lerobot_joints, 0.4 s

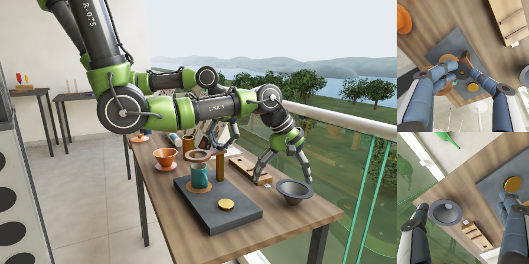R joints 20 4 92 -16 -59 -154, 519 -411 139, 0 1 -100, -74 68 1, 126, tips 0 -75 146, 12 74 146, -12 74 146. L joints -43 23 73 6 -62 169, 497 -174 175, -6 8 -99, 61 -79 -10, 21, tips 0 20 144, 12 -17 146, -12 -19 146. Torso joints 817. Base. Camera -18 -744 471, 56 77 -31, 80 -59 -1
{"right_j1.pos": 20.4, "right_j2.pos": 4.2, "right_j3.pos": 91.5, "right_j4.pos": -16.1, "right_j5.pos": -59.1, "right_j6.pos": -153.9, "right_grip.pos": 100, "right_thumb_x.pos": 0.0, "right_thumb_y.pos": -75.2, "right_thumb_z.pos": 145.7, "right_index_x.pos": 11.5, "right_index_y.pos": 73.9, "right_index_z.pos": 146.2, "right_middle_x.pos": -11.5, "right_middle_y.pos": 73.6, "right_middle_z.pos": 146.3, "left_j1.pos": -42.9, "left_j2.pos": 22.7, "left_j3.pos": 73.4, "left_j4.pos": 5.6, "left_j5.pos": -62.2, "left_j6.pos": 169.5, "left_grip.pos": 16, "left_thumb_x.pos": 0.0, "left_thumb_y.pos": 19.8, "left_thumb_z.pos": 143.9, "left_index_x.pos": 11.5, "left_index_y.pos": -17.0, "left_index_z.pos": 146.2, "left_middle_x.pos": -11.5, "left_middle_y.pos": -19.1, "left_middle_z.pos": 146.2, "t1.pos": 816.5, "forward.pos": 0.0, "left.pos": 0.0, "turn_left.pos": 0.0}

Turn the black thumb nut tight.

{"right_j1.pos": 20.4, "right_j2.pos": 4.2, "right_j3.pos": 91.5, "right_j4.pos": -16.1, "right_j5.pos": -59.1, "right_j6.pos": -153.9, "right_grip.pos": 100, "right_thumb_x.pos": 0.0, "right_thumb_y.pos": -74.5, "right_thumb_z.pos": 145.8, "right_index_x.pos": 11.5, "right_index_y.pos": 74.0, "right_index_z.pos": 146.1, "right_middle_x.pos": -11.5, "right_middle_y.pos": 72.9, "right_middle_z.pos": 146.4, "left_j1.pos": -40.7, "left_j2.pos": 24.9, "left_j3.pos": 70.1, "left_j4.pos": 23.6, "left_j5.pos": -70.7, "left_j6.pos": 133.2, "left_grip.pos": 5, "left_thumb_x.pos": 0.0, "left_thumb_y.pos": -3.5, "left_thumb_z.pos": 133.3, "left_index_x.pos": 11.5, "left_index_y.pos": 1.7, "left_index_z.pos": 138.6, "left_middle_x.pos": -11.5, "left_middle_y.pos": 0.1, "left_middle_z.pos": 138.8, "t1.pos": 816.6, "forward.pos": -0.2, "left.pos": -0.1, "turn_left.pos": 0.0}
